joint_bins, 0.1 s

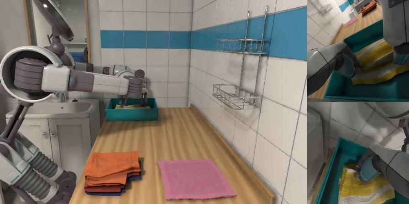R joints 107 -17 -93 82 -122 64 -139, 497 498 63, -4 -9 -100, 45 89 -9, 0, tips 21 39 153, 26 59 153, 5 57 153. L joints 84 73 -62 86 120 -73 -78, 658 487 62, 0 -4 -100, -16 99 -4, 0, tips 18 -45 154, 31 -62 155, 5 -65 155. Torso joints 412. Base. Camera 365 -1188 543, 22 94 -26, 97 -22 1

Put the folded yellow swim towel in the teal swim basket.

128 127 128 127 128 127 127 0 128 128 128 128 128 128 128 128 128 128 128 128 127 128 128 127 0 128 128 128 128 128 128 128 128 128 128 128 128 128
